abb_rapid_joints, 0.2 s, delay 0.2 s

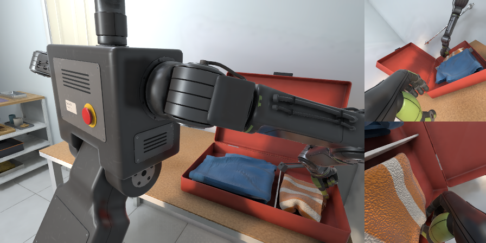R joints 73 52 -109 75 28 -38 48, 588 -427 18, 9 -47 -88, 98 18 0, 0, tips 15 38 121, 17 54 121, 6 43 69, -10 40 62, -21 39 56. L joints 50 92 -72 126 144 -20 -75, 373 224 201, 26 -39 -88, -47 75 -47, 42, tips 15 -18 124, 21 -75 125, 4 -75 125, -13 -76 122, -28 -77 110. Torso joints 465. Base. Camera -253 -436 501, 73 61 -33, 65 -76 4
T_ROB_R: MoveAbsJ [73.3,51.9,-108.5,75.5,28.2,-38.3,47.9], vmax, fine, tool0;
T_ROB_R: g_MoveTo 0.0;
T_ROB_R: Set_thumb [14.9,38.2,121.1];
T_ROB_R: Set_index [17.0,54.5,121.3];
T_ROB_R: Set_middle [6.4,43.4,69.2];
T_ROB_R: Set_ring [-9.7,40.1,61.5];
T_ROB_R: Set_little [-20.7,39.1,55.7];
T_ROB_L: MoveAbsJ [50.3,91.5,-72.5,126.2,144.2,-20.2,-75.2], vmax, fine, tool0;
T_ROB_L: g_MoveTo 41.6;
T_ROB_L: Set_thumb [14.9,-18.5,124.5];
T_ROB_L: Set_index [21.2,-75.0,125.2];
T_ROB_L: Set_middle [4.0,-75.2,125.1];
T_ROB_L: Set_ring [-12.5,-75.6,121.6];
T_ROB_L: Set_little [-27.6,-77.5,109.6];
Set_torso [465.4];
Set_base [0.0,0.0,0.0];

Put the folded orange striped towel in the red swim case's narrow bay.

T_ROB_R: MoveAbsJ [73.0,53.0,-108.3,76.8,27.2,-38.6,48.6], vmax, fine, tool0;
T_ROB_R: Set_thumb [17.9,57.2,114.1];
T_ROB_R: Set_index [19.6,36.7,113.7];
T_ROB_R: Set_middle [6.4,43.4,64.3];
T_ROB_R: Set_ring [-9.6,41.1,57.0];
T_ROB_R: Set_little [-20.7,39.7,52.5];
T_ROB_L: MoveAbsJ [50.3,91.5,-72.5,126.2,144.1,-20.1,-75.2], vmax, fine, tool0;
T_ROB_L: g_MoveTo 41.8;
T_ROB_L: Set_thumb [15.0,-18.8,124.5];
T_ROB_L: Set_index [21.2,-74.9,125.2];
T_ROB_L: Set_middle [4.1,-75.0,125.0];
T_ROB_L: Set_ring [-12.5,-75.4,121.6];
T_ROB_L: Set_little [-27.5,-77.2,109.6];
Set_base [0.0,0.1,0.0];
